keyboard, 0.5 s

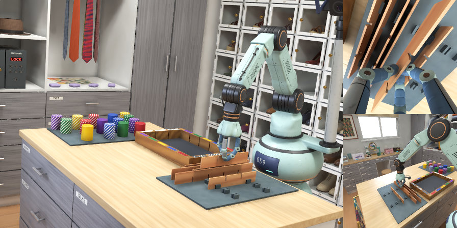R 261 499 1677, 0 100 0, 57 0 -82, 0, tips 0 -11 145, 5 3 145, -5 3 146. Base. Camera 601, 2 20 98, 100 -10 0

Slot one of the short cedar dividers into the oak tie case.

> a47 r5 w103 l1 z32
